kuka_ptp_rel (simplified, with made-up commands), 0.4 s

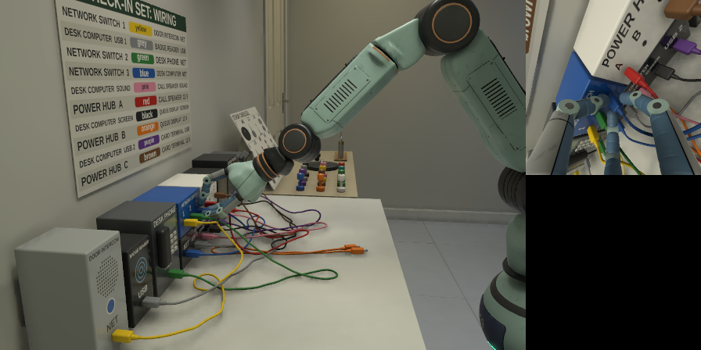R joints -6 16 108 24 -12 158, 646 44 105, 82 1 -58, -58 0 -82, 19, tips 0 -16 146, 17 9 147, -16 8 146. Torso joints 115. Base. Camera 354 903 381, 18 -96 -22, -98 -19 -1

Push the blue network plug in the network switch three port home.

PTP_REL {A1 -0.06, A2 -0.26, A3 0.19, A4 0.37, A5 0.04, A6 -0.34}
GRIP(23.3)
SET_index({index_x -0.8, index_y -1.0, index_z -0.9})
SET_middle({middle_x -1.1, middle_y 1.0, middle_z 0.2})
